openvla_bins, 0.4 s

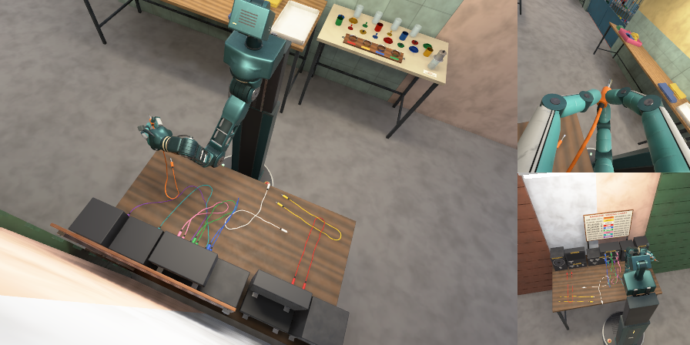R -440 -201 1117, -51 -61 61, 86 -43 29, 8, tips 0 -13 151, 10 6 151, -11 6 151. Base. Camera 1374, 11 -47 -88

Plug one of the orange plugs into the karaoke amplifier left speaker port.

140 103 57 141 101 145 0 128 127 129 129 129 129 127 128 129 128 128 128
